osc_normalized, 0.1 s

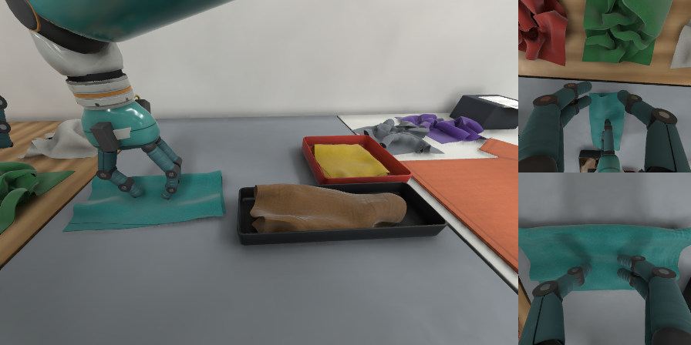R 432 189 27, -1 0 -100, 12 -99 0, 36, tips 0 -27 145, 12 26 147, -12 26 147. L 402 367 125, -1 0 -100, 100 6 -1, 36, tips 0 27 145, 12 -26 147, -12 -26 146. Base. Head 0 38. Camera 194 0 248, 79 0 -62, 0 -100 0

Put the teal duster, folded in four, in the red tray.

[0.000, 0.002, -0.015, 0.000, 0.000, 0.000, 0.43, 0.000, 0.000, 0.000, 0.000, 0.000, 0.000, 0.000, 0.000, 0.000, 0.000, 0.000, 0.000, 0.000, 0.000, 0.000, 0.41, 0.000, 0.000, 0.000, 0.000, 0.000, 0.000, 0.000, 0.000, 0.000, 0.000, 0.000, 0.000, 0.000, 0.000]
